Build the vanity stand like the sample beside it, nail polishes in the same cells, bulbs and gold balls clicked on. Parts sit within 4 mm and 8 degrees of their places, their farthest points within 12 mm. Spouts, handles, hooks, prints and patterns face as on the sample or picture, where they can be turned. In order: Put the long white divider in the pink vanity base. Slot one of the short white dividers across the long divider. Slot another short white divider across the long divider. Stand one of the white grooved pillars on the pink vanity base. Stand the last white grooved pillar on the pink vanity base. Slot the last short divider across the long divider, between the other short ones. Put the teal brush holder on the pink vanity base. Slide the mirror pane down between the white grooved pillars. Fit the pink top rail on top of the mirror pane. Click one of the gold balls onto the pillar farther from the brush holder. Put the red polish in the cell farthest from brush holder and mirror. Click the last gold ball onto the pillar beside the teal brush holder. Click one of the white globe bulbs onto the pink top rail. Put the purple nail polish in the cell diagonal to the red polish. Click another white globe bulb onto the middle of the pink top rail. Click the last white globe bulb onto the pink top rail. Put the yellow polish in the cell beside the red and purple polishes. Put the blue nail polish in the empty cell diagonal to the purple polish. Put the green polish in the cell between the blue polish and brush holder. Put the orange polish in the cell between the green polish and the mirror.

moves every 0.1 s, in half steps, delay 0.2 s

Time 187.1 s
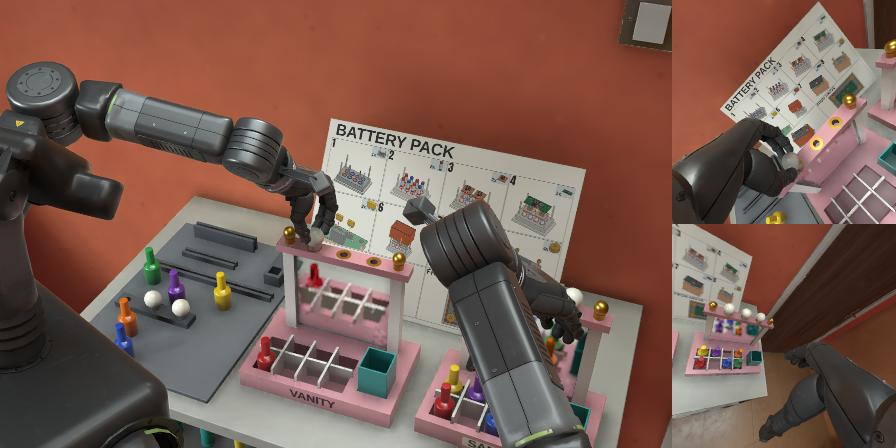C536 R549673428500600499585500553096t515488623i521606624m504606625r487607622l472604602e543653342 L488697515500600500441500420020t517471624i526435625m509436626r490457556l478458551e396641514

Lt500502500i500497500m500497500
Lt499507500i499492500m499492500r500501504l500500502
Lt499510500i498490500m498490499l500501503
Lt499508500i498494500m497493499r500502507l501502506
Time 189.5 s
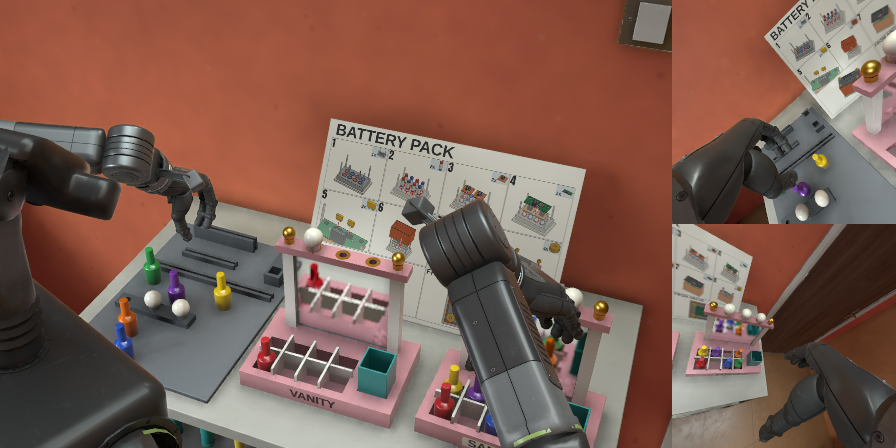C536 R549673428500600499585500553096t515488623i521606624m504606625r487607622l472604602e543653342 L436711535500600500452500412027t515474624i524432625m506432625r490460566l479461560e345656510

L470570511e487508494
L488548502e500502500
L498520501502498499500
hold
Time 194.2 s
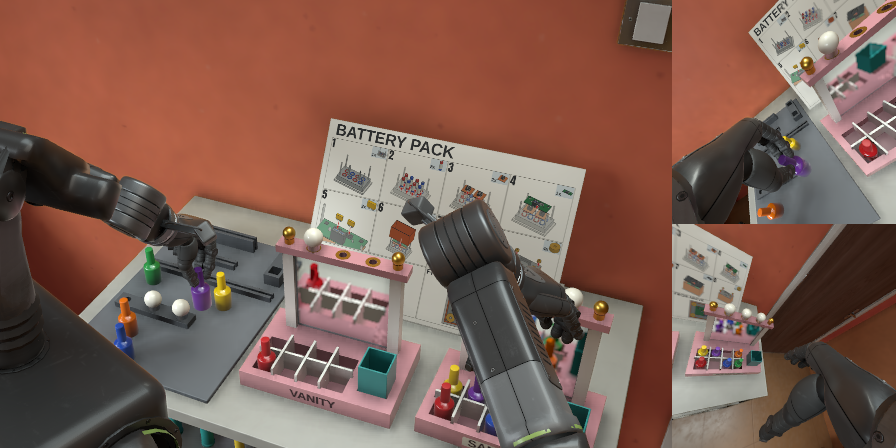C536 R549673428500600499585500553096t515488623i521606624m504606625r487607622l472604602e543653342 L445715509500600501460501408006t516465624i524443625m506444625r490459557l478459551e362653516

L604508475500496500500t500490497i499505498m500506497
L602522487t500491498i499504499m500505498
L593538498499498498500e595522487
L579552506499498498500t500489496m500506497e579524484
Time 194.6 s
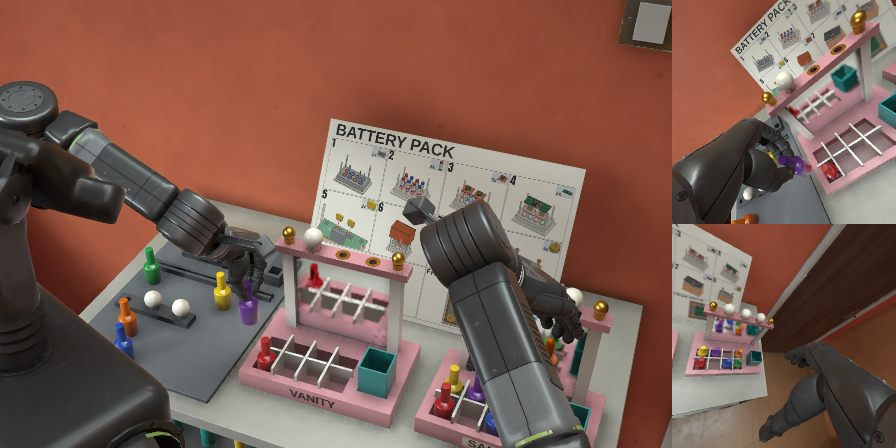C536 R549673428500600500585500553096t515488623i521606624m504606625r487607622l472604602e543653343 L465715501499600500462500408006t516465624i524443625m506444625r490457556l478458551e389650517

L548554508t500488496i499506498e553528487
L518548504m499507497
L501528504501500497500m499507496
hold
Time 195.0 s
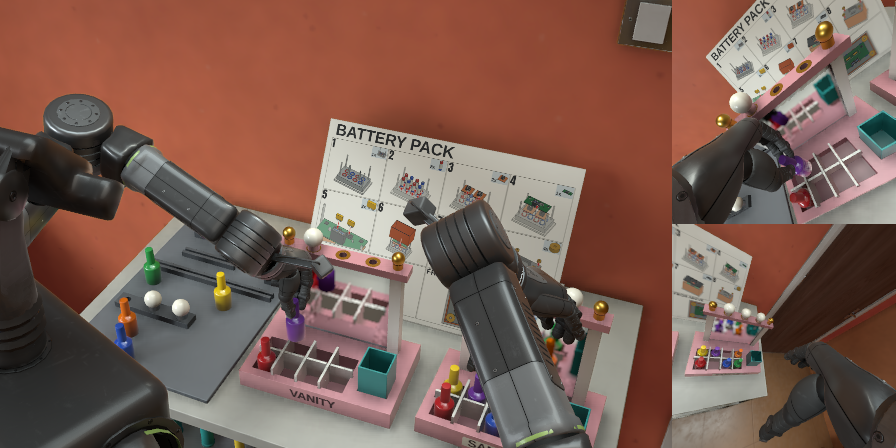C536 R550673428500600499585500553096t515488623i521606624m504606625r487607622l472604602e543653342 L482725501499600500463499407006t516465624i524443625m507444626r490457556l478458551e405655515

Lt501488496
hold
hold
hold
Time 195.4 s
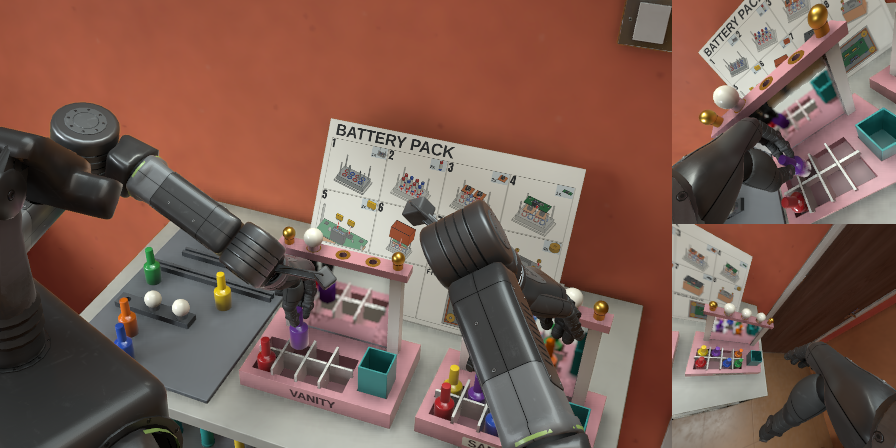C536 R549673428500600499585500553096t515488623i521606624m504606625r487607622l472604602e543653342 L482729501500600500463500407006t515465624i524443625m506444625r490457556l478458551e406657515

hold
L496498499
L494498500
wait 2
L498498501
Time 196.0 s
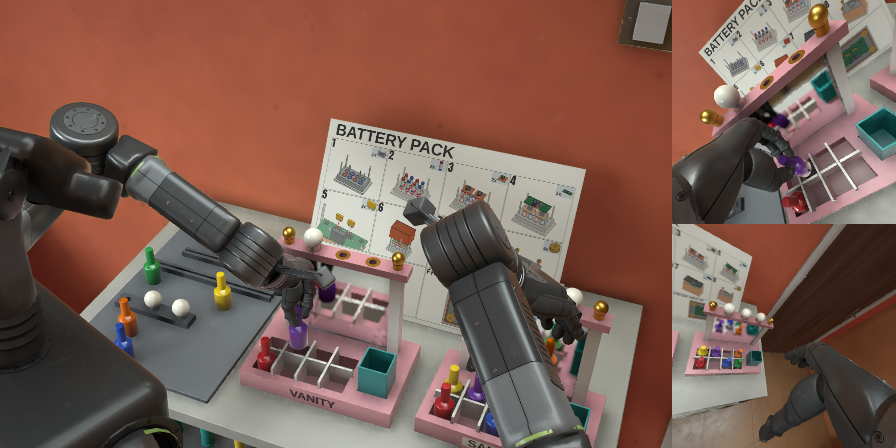C536 R549673428500600499585500553096t515488623i521606624m504606625r487607622l472604602e543653342 L482729501500600500463500407006t516465624i524443625m506444625r490457556l478458551e406657515

hold
L498506501
L496520499504500499500
L495534498
L495542498
L497540499t500494498i499503499m500504499
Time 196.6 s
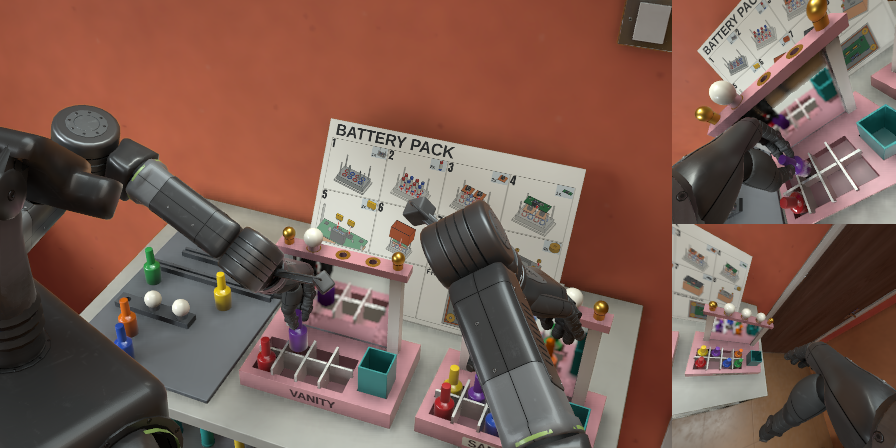C536 R549673428500600499585500553096t515488623i521606624m504606625r487607622l472604602e543652342 L481731502501600501463502407006t516465624i524443625m506444625r490457556l478458551e406659515

L498532501t500499500i500501500m500501500
L498518501t500501500i500499500m500499500
Lt500501500i500498500m500498500
L497500499t500502500i500497500m500498500
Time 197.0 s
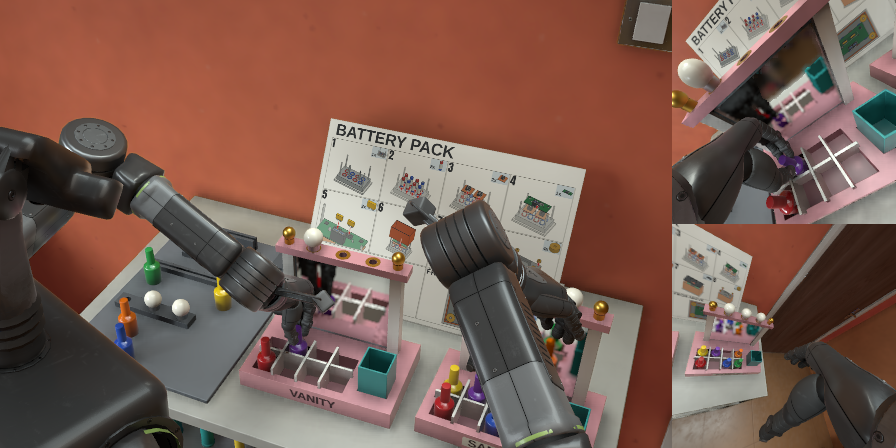C536 R549673428500600499585500553096t515488623i521606624m504606625r487607622l472604602e543653342 L481739501501600502463502407008t515466625i524442626m506444626r490457556l478458551e407664515

Lt500502500i500497500m500497500
Lt500505500i500494500m500492499r500500503l500501503
Lt500504500r500501504
Lr500502507l501502506
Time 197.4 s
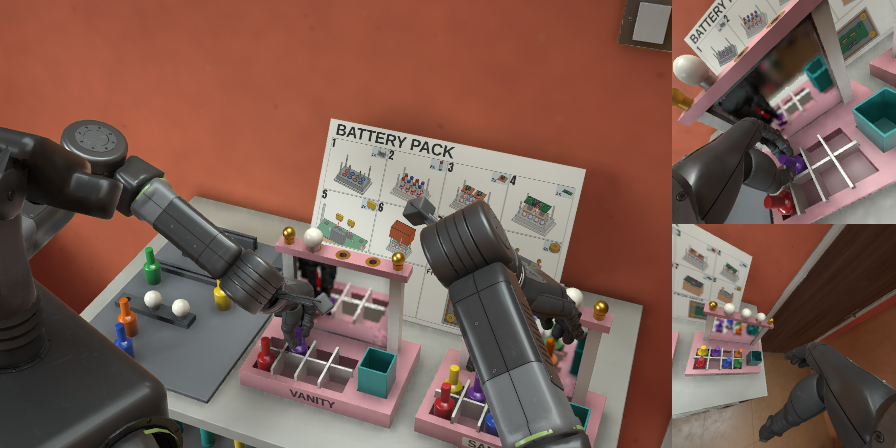C536 R549673428500600499585500553096t515488623i521606624m504606625r487607622l472604602e543652342 L481740501501600502463502407014t515469625i524439626m506441626r490457556l478458551e407664514

Ll500501503
L498494501r500499503l500500503e501490502
L498488501r500500502l500500502
L497474499r500500502
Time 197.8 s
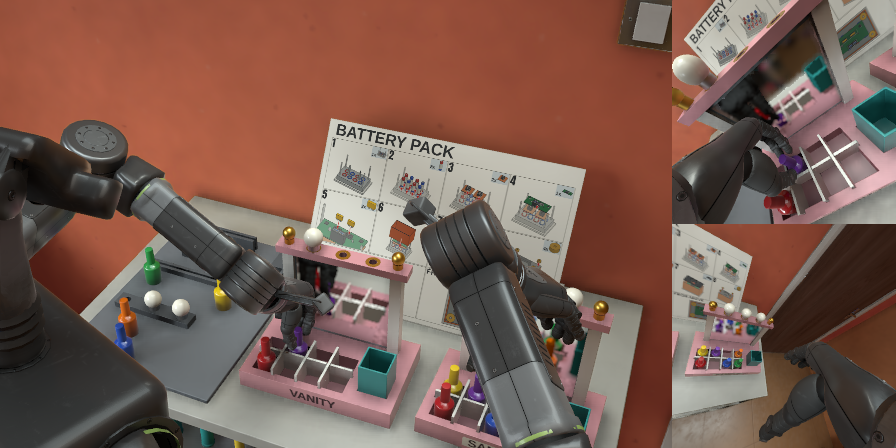C536 R549673428500600499585500553096t515488623i521606624m504606625r487607622l472604602e543653342 L481740501501600502463502407022t515472625i524435626m506434625r490459563l478460556e407664514

L496458499t500502500i500497500m500498501r500501502
L488452496t500508500i500492500m500492501l501500501
L475456490t500511500i500489500m500490500
L445474484500502500500m500492500e459480511
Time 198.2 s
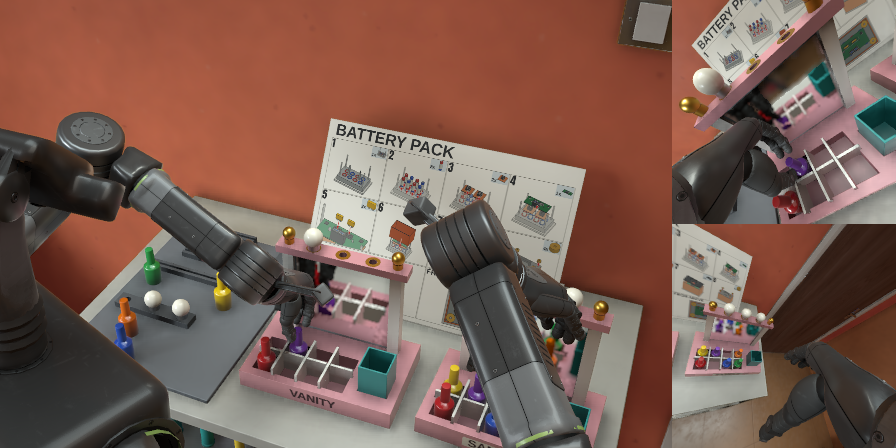C536 R549673428500600499585500553096t515488623i521606624m504606625r487607622l472604602e543653342 L481735501501600502463502407023t515472625i524434626m506434625r490459565l478460558e407661515

L419496481500504500500l500501501e443492512
L400510487e424502515
L390516497498504501500e407510513
L390516514e389504511
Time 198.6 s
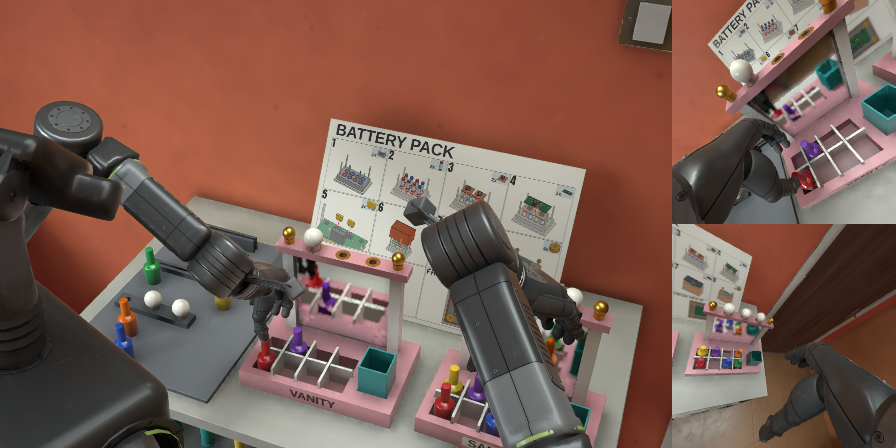C536 R549673428500600500585500553096t515488623i521606624m504606625r487607622l472604602e543653342 L469730498501600502462502408044t515483625i524423626m506424626r490460566l478461559e399658517

L394510530498504501500
L402504546
L409498561500504500500
L420494574e371496466
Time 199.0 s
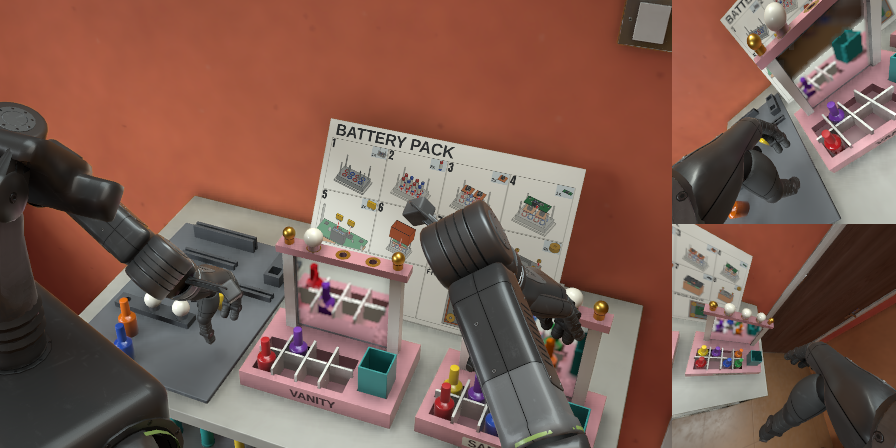C536 R549673428500600499585501553096t515488623i521606624m504606625r487607622l472604602e543653342 L451733501501600501460501408045t515483625i524423626m506424626r490460566l478461560e377659519

L430494583499504503500
L448500587
L462512582498502501500
L480524556500502500500
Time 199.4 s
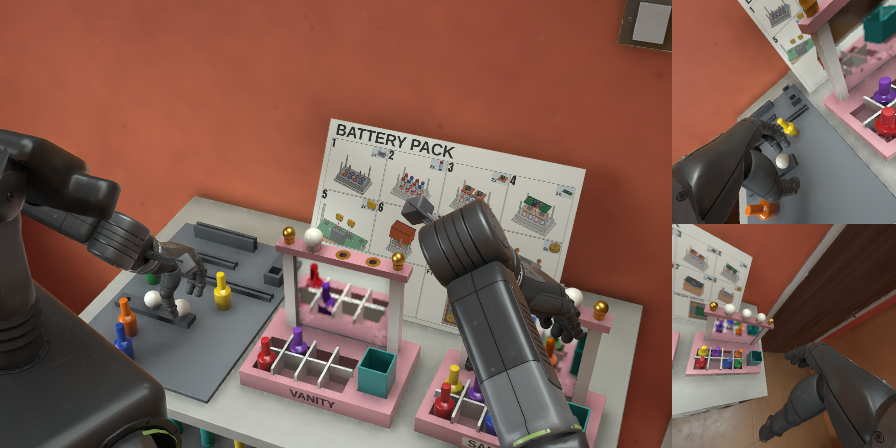C536 R549673428500600500585500553096t515488623i521606624m504606625r487607622l472604602e543653342 L433732517500600500457501410045t515483625i524423626m506424626r490460566l478461560e351659512

L491530529
L498522507
hold
hold
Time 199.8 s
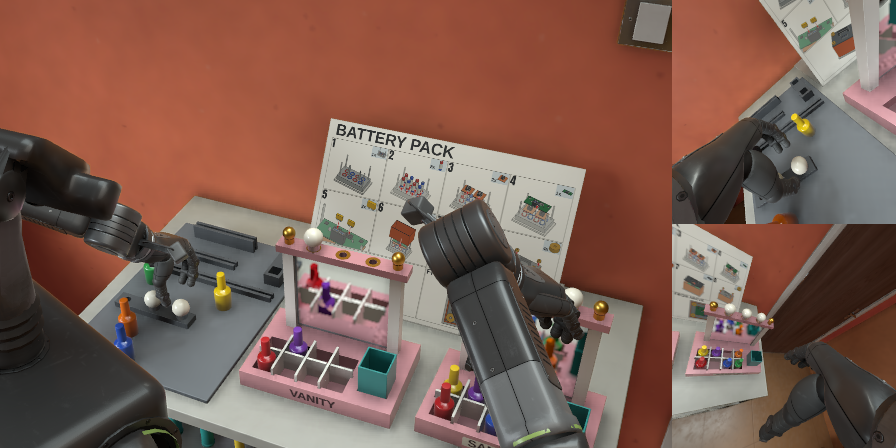C536 R549673428500600499585500553096t515488623i521606624m504606625r487607622l472604602e543653342 L429737527500600500456500410045t515483625i524423626m506423626r490460566l478461560e343661509

hold
L500498500
L500502500
L500514500
L500526500
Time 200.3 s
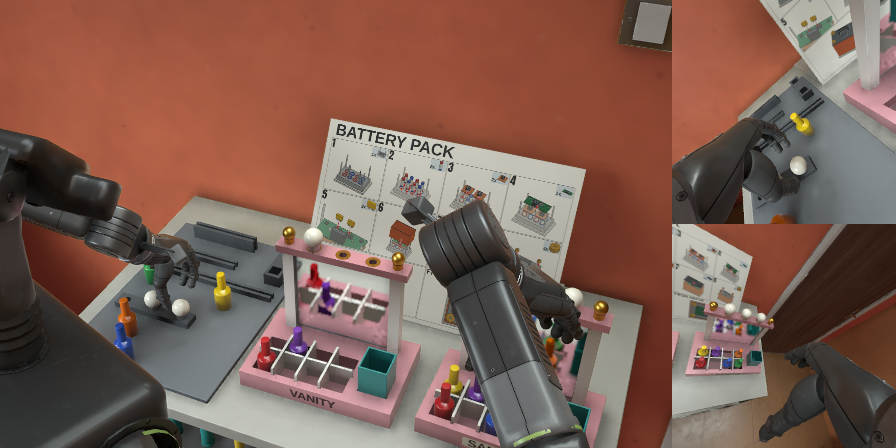C536 R549673428500600499585500553096t515488623i521606624m504606625r487607622l472604602e543653342 L429738527500600500456500410045t515483625i524423626m506423626r490460566l478461560e344661509

L500534500
L500532500
L501520497
hold
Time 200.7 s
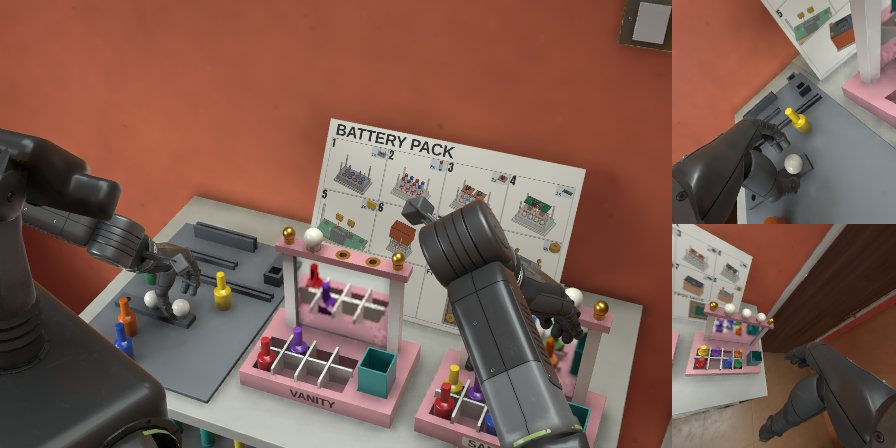C536 R549673428500600499585500553096t515488623i521606624m504606625r487607622l472604602e543653342 L429744527500600500456500410045t515483625i524423626m506423626r490460566l478461560e345663510

hold
Lt500496500i500503500m500503500
Lt500493500i500506500m500506500
hold
Lt500495500i500506500m500506500
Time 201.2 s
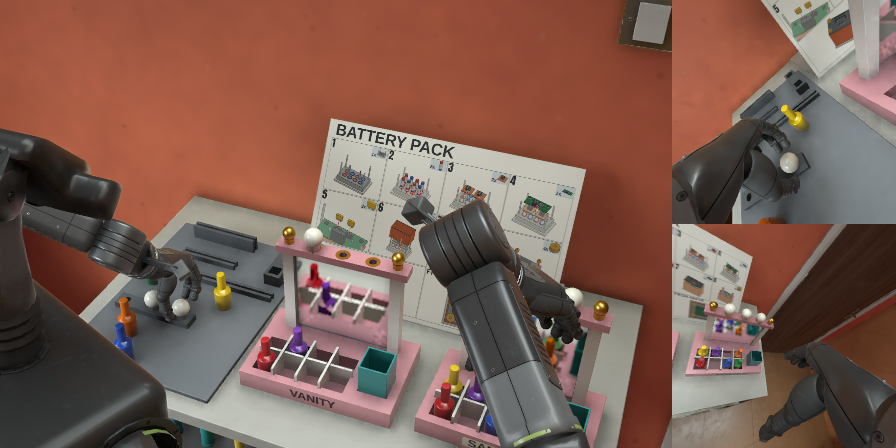C536 R549673428500600499585500553096t515488623i521606624m504606625r487607622l472604602e543653342 L429745527500600500456500410043t515482625i524424626m506424626r490460566l478461560e346664511

Lt500496500i500506500m500506500
Lt500496500i500506500m500506500
Lt500495500i500506500m500506500
Lt500499500i499506500m500506500
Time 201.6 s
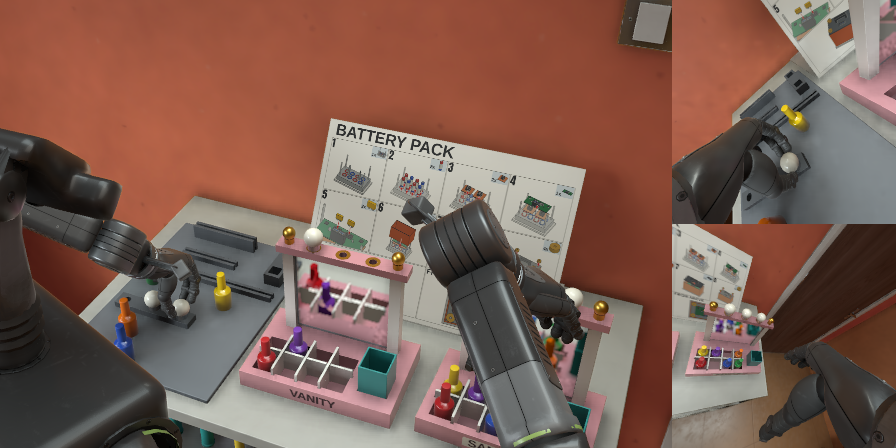C536 R549673428500600499585500553096t515488623i521606624m504606625r487607622l472604602e543653342 L429745527500600500456500410028t515475625i524432626m506432626r490460566l478461560e346664511

Lt500495499i499503499m500502499
Lt501487496i499505498m500505497r500500498l501499498
Lt502479494i499508497m499507496r500500497
Lt502479493i499509497m499509496l501499497
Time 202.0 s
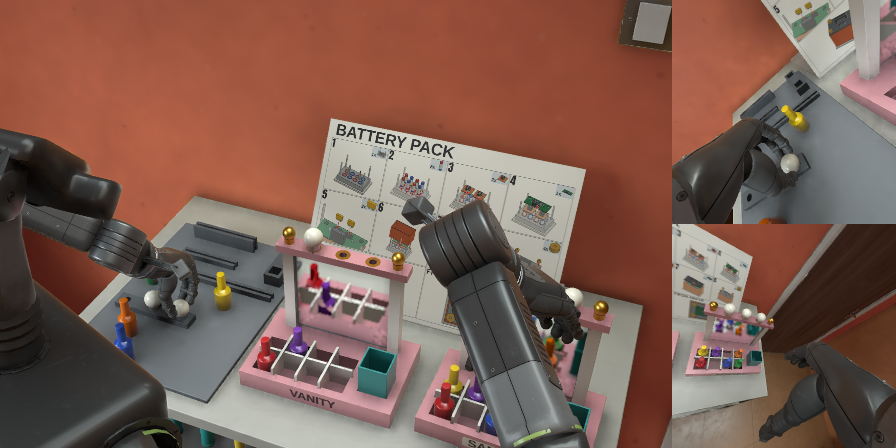C536 R549673428500600499585500553096t515488623i521606624m504606625r487607622l472604602e543653342 L429745527500600500456500410023t515475625i524436626m506436626r490460566l478461560e346664511

L500496500t502480494i498511497m500510496r500500497
L500480500m500510496r500500497l501500498
L502462499l500500498
L517450494r500500497l500500498
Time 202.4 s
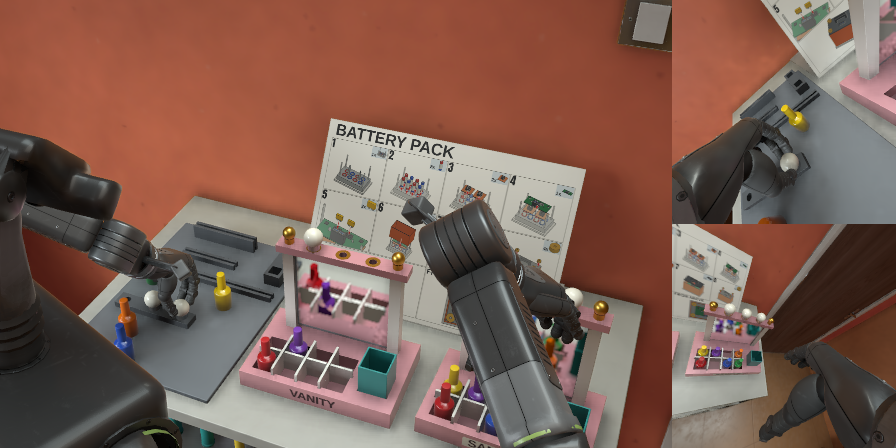C536 R549673428500600499585500553096t515488623i521606624m504606625r487607622l472604602e543653342 L429745527500600500456500410020t515471624i524435625m506436625r490460563l479460557e346664511

L535444490
L553428487500498500500r500499497l500499498
L565414485500496500500
L569404484
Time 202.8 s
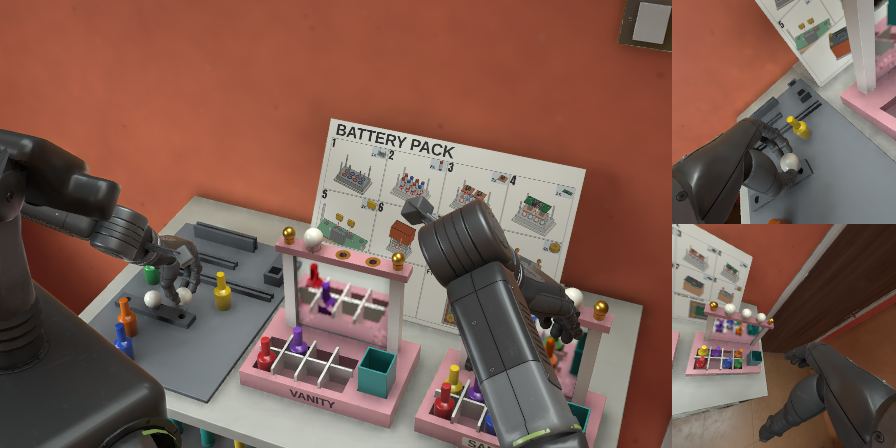C536 R549673428500600499585500553096t515488623i521606624m504606625r487607622l472604602e543653342 L432737526500600500456500410020t515472624i524436626m506437625r490460559l479460554e347661511

L564402483500498500500r500499498l500499498
L562398484
L564398483500498500500e565446508
L566402482r500498499e570444505
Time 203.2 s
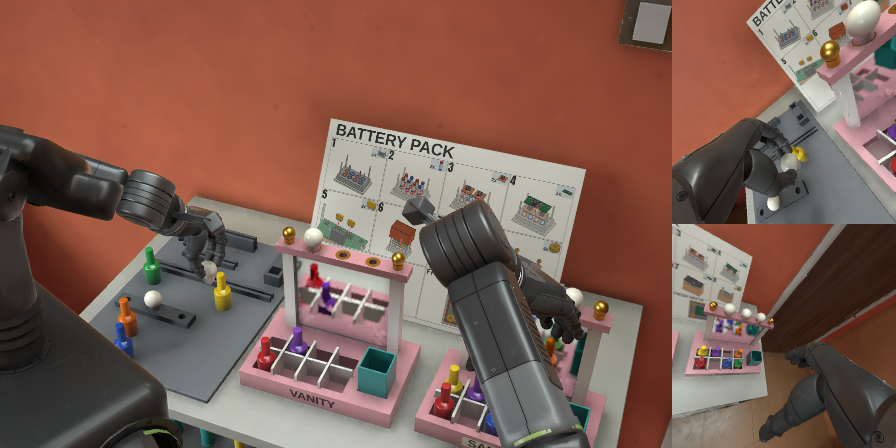C536 R549673428500600499585500553096t515488623i521606624m504606625r487607622l472604602e543653342 L444721524500600500458500409020t515472624i524436626m506437625r490459557l478459553e358655515

L569404484500498500500e572442499
L572410482e575448496
L579412482500498500500
L586424479
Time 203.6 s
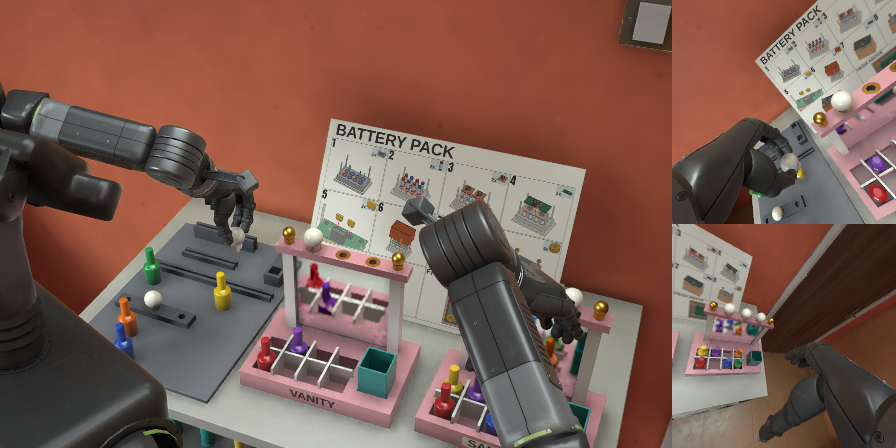C536 R549673428500600499585500553096t515488623i521606624m504606625r487607622l472604602e543653343 L459699520500600500459500409020t515472624i524436626m506437625r490457556l478458551e371644516

L594440477500498500500
L603466473502496499500
L608494474
L600526477499496498500e603502473
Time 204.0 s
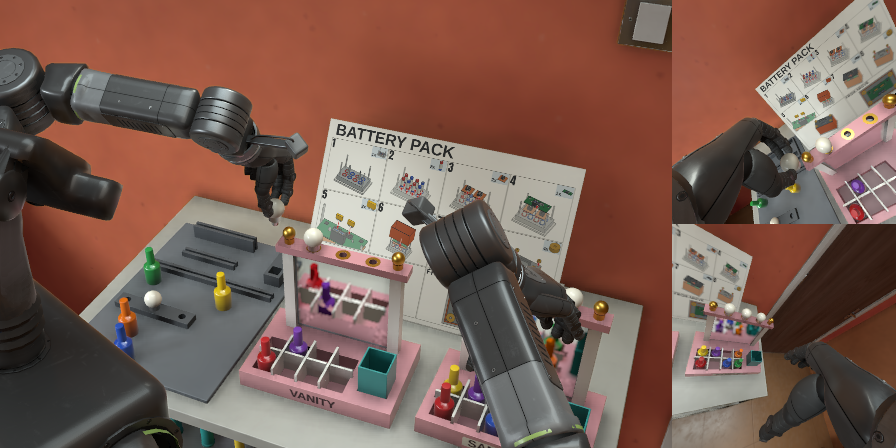C536 R549673428500600499585500553096t515488623i521606624m504606625r487607622l472604602e543653342 L476684516500600500460500408020t515472624i524436626m506437625r490457555l478458551e389635514

L584546480499496498500e585518478
L550552486e558520485
L521546494e528522496
L502524499e507514502
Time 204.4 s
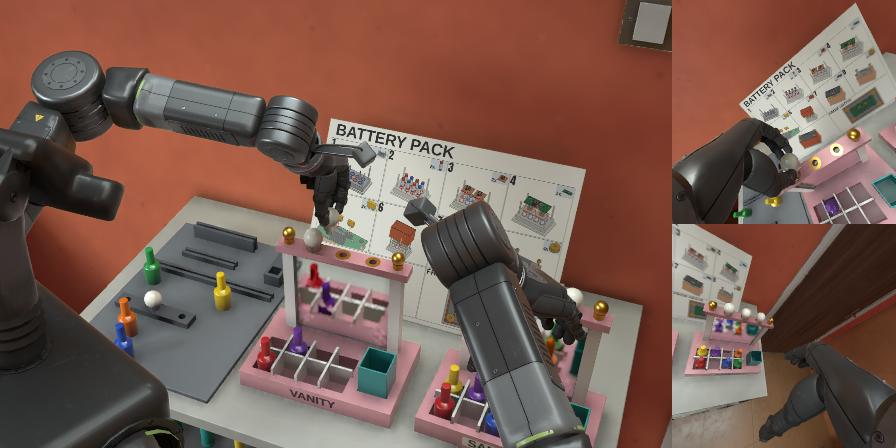C536 R550673428500600499585500553096t515488623i521606624m504606625r487607622l472604602e543653342 L495686512500600500463499407020t515472624i524436626m506437625r490457555l478458551e410635508

L496510499
hold
hold
hold
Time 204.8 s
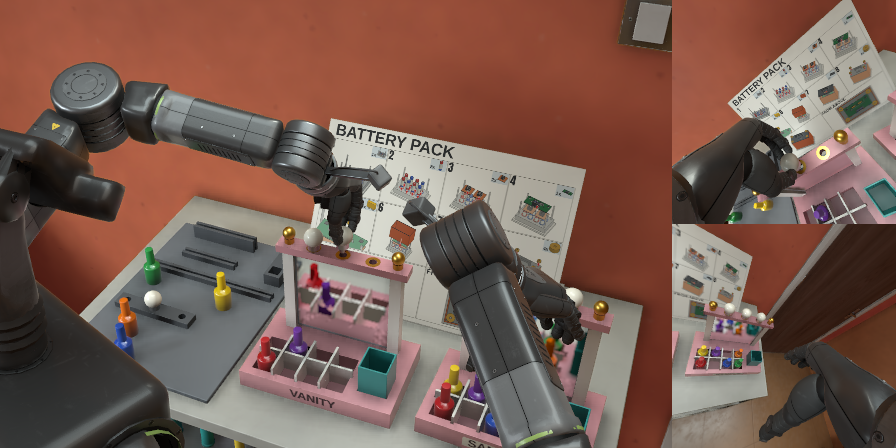C536 R549673428500600499585500553096t515488623i521606624m504606625r487607622l472604602e543653343 L500694511500600500463500407020t515472624i524436626m506437625r490457555l478458551e414639508

L498502501
L498506501
L498510501
L498510501
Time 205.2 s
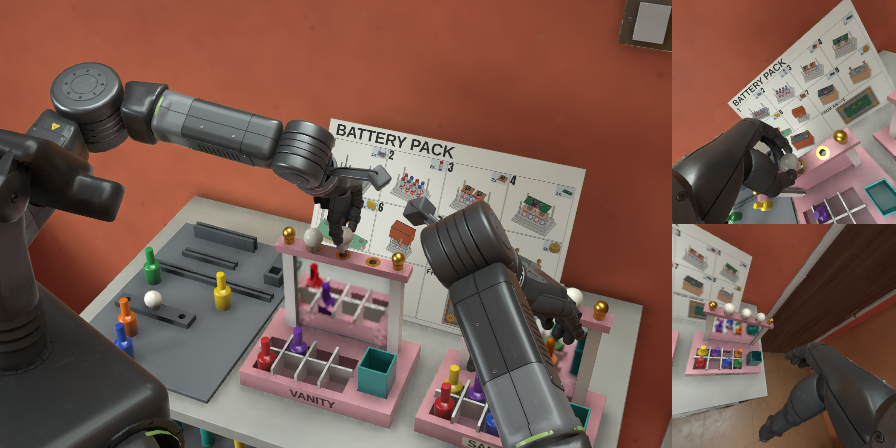C536 R549673428500600500585500553096t515488623i521606624m504606625r487607622l472604602e543653342 L500694511500600500463500407020t515472624i524436626m506437625r490457555l478458551e414639508

L497510499
L496510499
L496510499
L494510502
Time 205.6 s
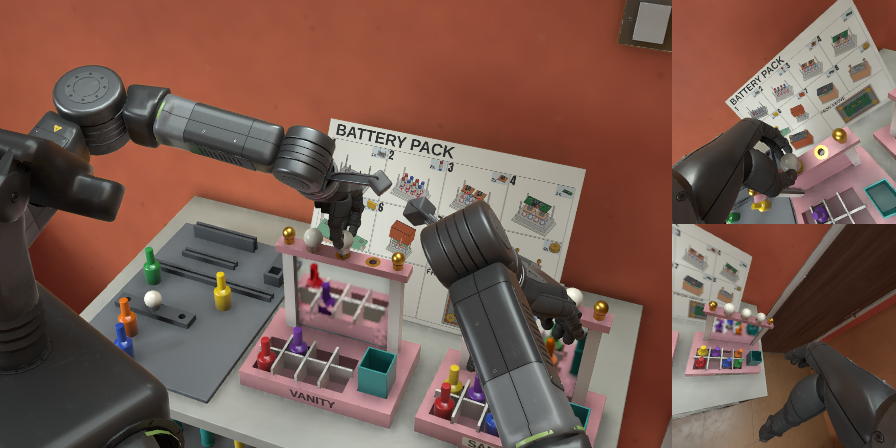C536 R549673428500600499585500553096t515488623i521606624m504606625r487607622l472604602e543653342 L500696511500600500463500407020t515472624i524436626m506437625r490457555l478458551e414640508

L496506501
hold
hold
hold
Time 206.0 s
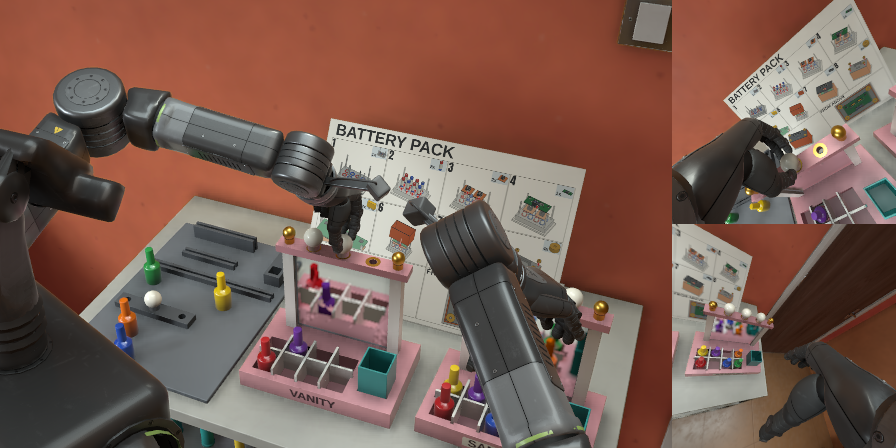C536 R549673428500600500585500553096t515488623i521606624m504606625r487607622l472604602e543653342 L500698511500600500463500407020t515472624i524436626m506437625r490457555l478458551e414641509

L496510499t502470488i498517494m499514494r500500501
L495516498t504460481i497522491m499519491
L495524498t505460481
L493530498t505460481i496522491m500520491
L492536496t506459480m500521490r499500499
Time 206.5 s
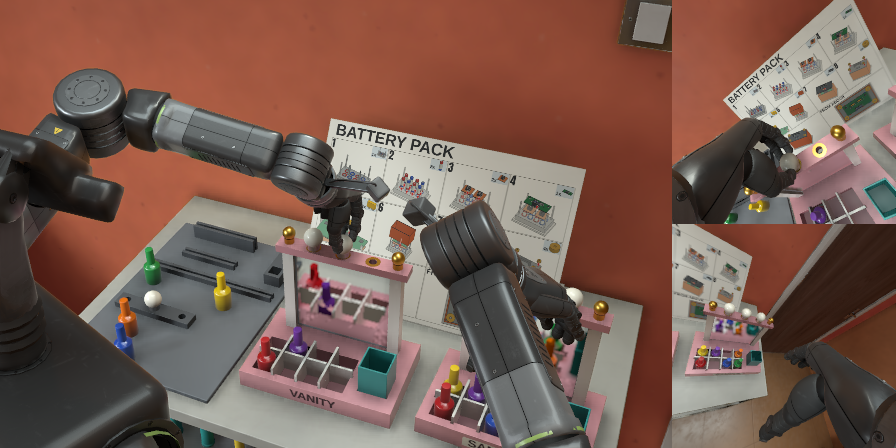C536 R549673428500600500585500553096t515488623i521606624m504606625r487607622l472604602e543653343 L500698511501600500463501407019t515471624i525436625m505437625r490457556l478458551e414641509

L495542498
L495542498
hold
L496542499
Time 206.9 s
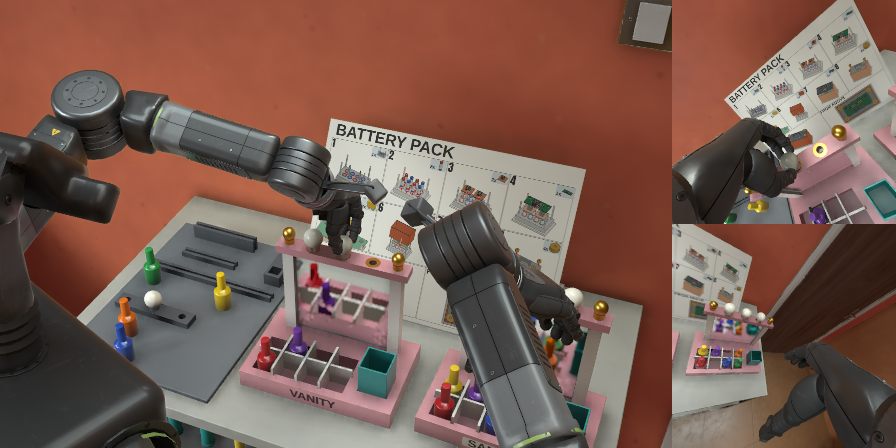C536 R549673427500600500585500553096t515488623i521606624m504606625r487607622l472604602e543653343 L500698510502600501464502407019t515471624i527437625m507436625r490457556l478458551e414642509

hold
hold
L496528501
L497514503e503494497
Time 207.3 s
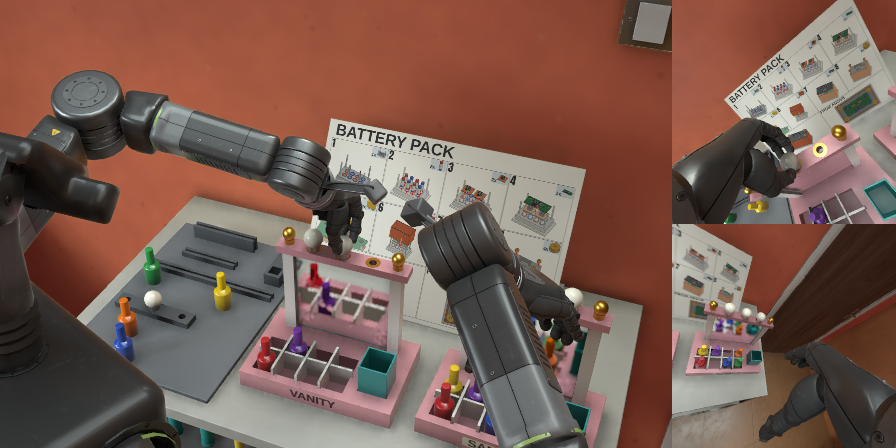C536 R549673427500600500585500553096t515488623i521606624m504606625r487607622l472604602e543653343 L500698510502600501464502407019t515470624i527437625m507436625r489457556l478458551e414642509

L499502504e503494497
L499492503e501492497
L498492501
hold
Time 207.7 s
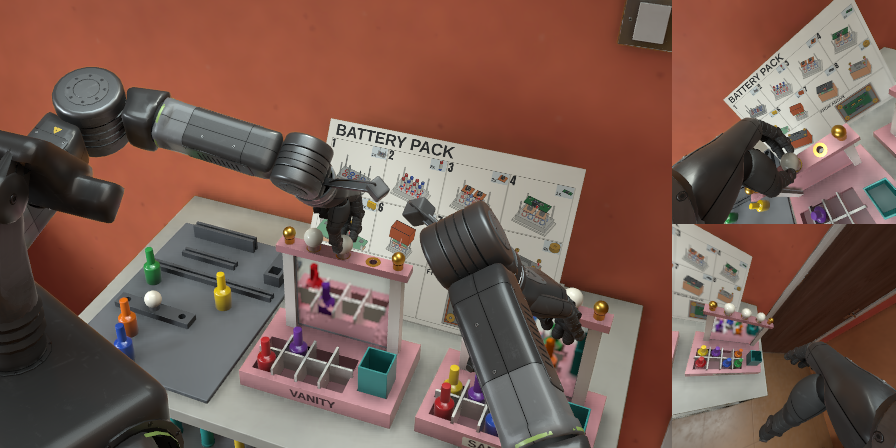C536 R549673428500600500585500553096t515488623i521606624m504606625r487607622l472604602e543653343 L500698511501600500463501407018t515470624i527437625m508436625r489457556l478458551e414641509

hold
hold
hold
hold
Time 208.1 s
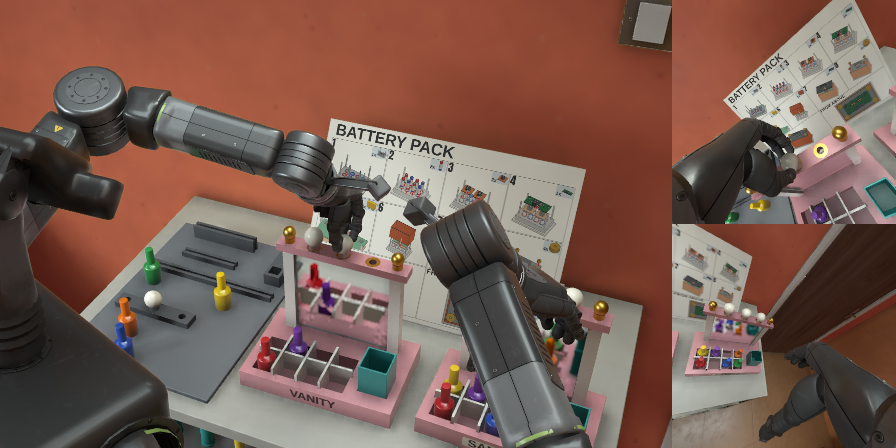C536 R549673428500600499585500553096t515488623i521606624m504606625r487607622l472604602e543653342 L500698511500600500463500407018t514470624i527437625m508436626r489457556l478458551e414640509

L496498499
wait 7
Lt504470488i495514495m498516493
Lt501491498i498504499m499505498
Lt500501500i501500500m500499500
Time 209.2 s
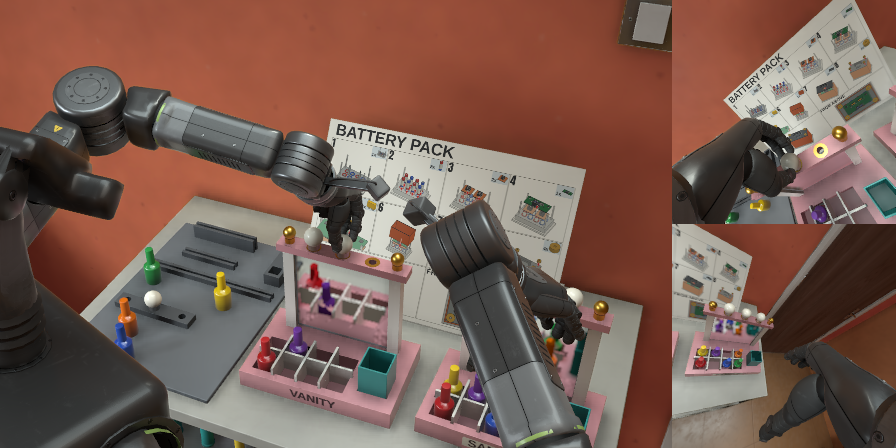C536 R549673428500600499585500553096t515488623i521606624m504606625r487607622l472604602e543653342 L500698511500600500463500407018t514470624i527437625m508436626r489457556l478458551e414640509

Lt500501500i501499500m501498500
Lt500501500i501498500m501498500
Lt500501500i500498500m500498500
Lt500505499i499495499m500494499r500501502l500501501
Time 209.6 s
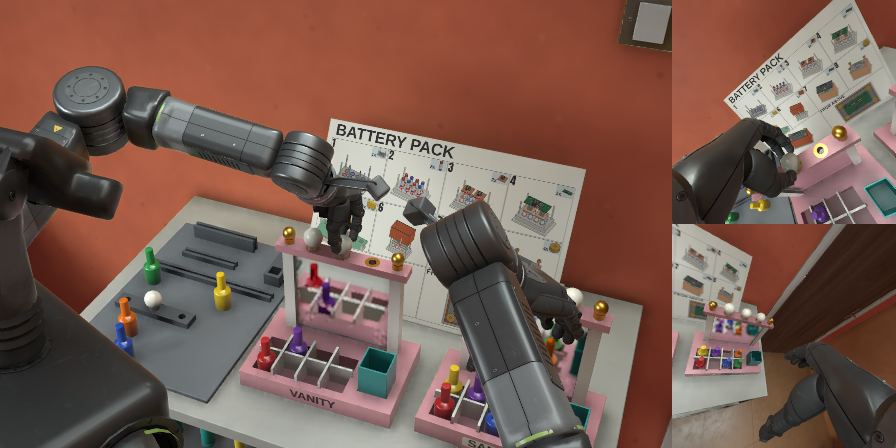C536 R549673428500600499585500553096t515488623i521606624m504606625r487607622l472604602e543653342 L500698511500600500463500407023t514473624i528436626m507434626r489457556l478458551e414640509

Lt501510500i498490500m499489500r500502504l500502504
Lt501508500i497491500m499492500r501503505l501503504
Lm499496500r500501506l501501505
Lr500500504
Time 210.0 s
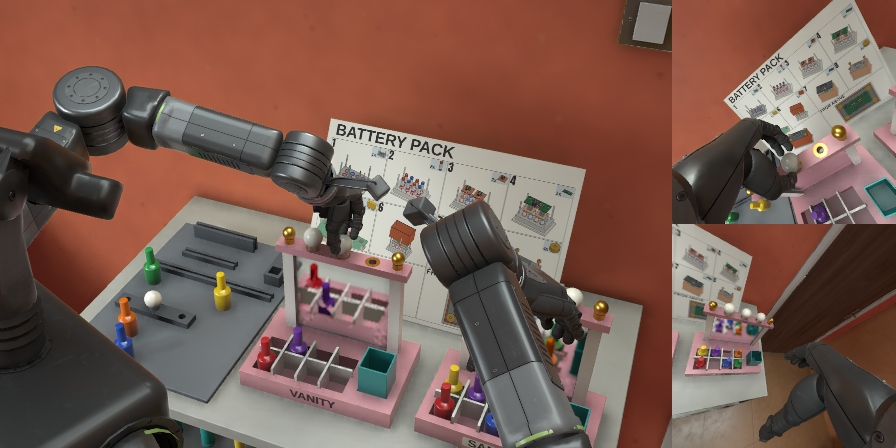C536 R549673428500600499585500553096t515488623i521606624m504606625r487607622l472604602e543653342 L500698511500600500463500407034t514478624i527430625m508428625r490458558l478459552e414640509

Li499500500r500499503l501500503
L498494501r500500502
L498474501r500500502l500500502
L492454501t500501500i500499500m500499500
